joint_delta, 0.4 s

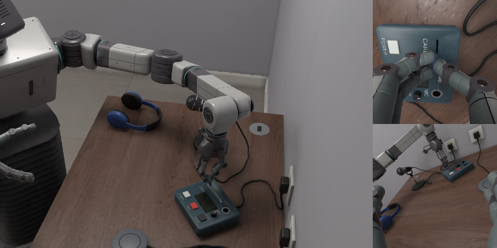R joints 37 48 -10 132 -87 40 -93, 542 -66 239, 45 89 -7, 80 -44 -40, 126, tips 0 -75 146, 12 74 147, -12 74 147. L joints 111 42 -74 49 -98 100 86, 776 373 94, -1 -5 -100, 20 98 -6, 0, tips 0 6 144, 12 -7 146, -12 -7 146. Torso joints 70. Camera 1549 -310 1088, -63 48 -61, 59 81 3

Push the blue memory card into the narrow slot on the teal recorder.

R500500500500500500500500 L496499499497498492504500t500477486i500518491m500518491
